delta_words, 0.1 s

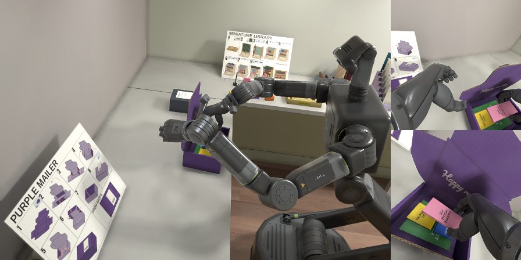R 127 765 1150, -2 100 1, -97 -3 23, 41, tips 14 14 124, 20 70 125, 4 70 125, -13 69 122, -27 72 109. L 3 655 961, 17 70 69, 97 0 -24, 67, tips 15 -6 124, 21 -88 126, 4 -88 125, -12 -89 122, -28 -90 109. Base. Camera 1658, 5 56 83, 100 -9 0

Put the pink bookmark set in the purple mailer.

R left 1 down 15 close 15t501519497i500490498m500494498r500497499l500500500 L right 0 close 1t500500500i500500500m500500500r500500500l500500500 B500500500
